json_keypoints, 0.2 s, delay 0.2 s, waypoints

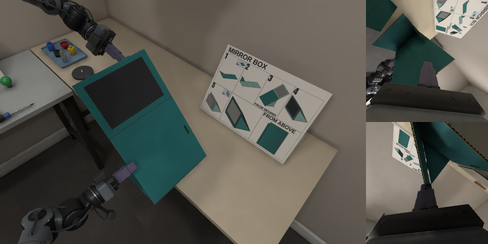R 284 -35 114, 98 21 0, -16 71 -69, 2. L 415 245 308, 35 -83 -44, 68 -11 73, 0. Base. Camera 217 -435 776, 36 54 -76, 83 -55 0
{"right": {"points": [167.2, -60.7, 114.6, 286.2, -43.0, 121.8, 282.8, -27.5, 106.7]}, "left": {"points": [373.8, 344.0, 360.9, 422.0, 243.7, 315.0, 408.5, 245.8, 300.5]}, "base": [0.0, 0.0, 0.000]}

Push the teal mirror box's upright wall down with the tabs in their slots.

{"right": {"points": [167.3, -62.0, 114.6, 286.0, -43.0, 121.0, 282.8, -28.8, 107.2]}, "left": {"points": [365.2, 344.0, 403.5, 410.0, 244.6, 352.3, 396.3, 247.8, 338.1]}, "base": [0.1, 0.5, 0.000]}
